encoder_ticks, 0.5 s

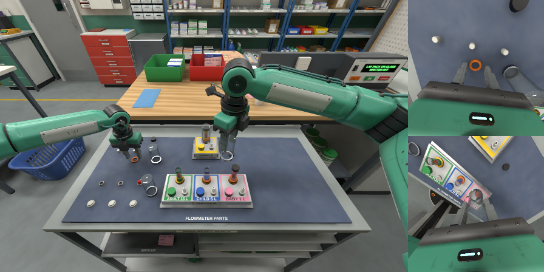R joints 94 30 -80 110 98 -100 31, 508 -75 218, -1 0 -100, 77 -64 -1, 39. L joints 90 51 -102 96 -92 78 -135, 613 310 38, 1 0 -100, 0 -100 0, 42. Torso joints 572. Base. Head 0 41. Camera 140 1 570, 75 0 -66, 0 -100 0
3117,2389,1140,3295,3159,910,2396,39,3067,2632,891,3138,1001,2930,508,42,572,0,0,2048,2049,2515

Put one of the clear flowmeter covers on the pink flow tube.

3114,2451,1142,3356,3171,912,2257,33,3068,2632,891,3138,1001,2930,508,42,571,0,0,2048,2049,2515
